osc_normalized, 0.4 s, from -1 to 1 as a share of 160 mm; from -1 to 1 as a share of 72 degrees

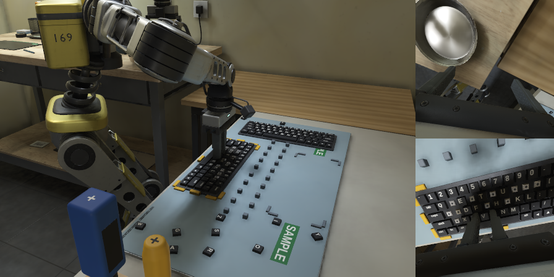R 284 -309 31, 0 0 -100, -69 -72 1, 21. L 279 316 236, 0 0 -100, 87 -50 0, 110. Base. Camera -3 -1070 452, 29 86 -43, 95 -32 0

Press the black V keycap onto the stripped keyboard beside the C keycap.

[0.001, 0.006, 0.024, 0.000, 0.000, 0.000, 1.00, 0.000, 0.000, 0.000, 0.000, 0.000, 0.000, -1.00, 0.000, 0.000, 0.000]
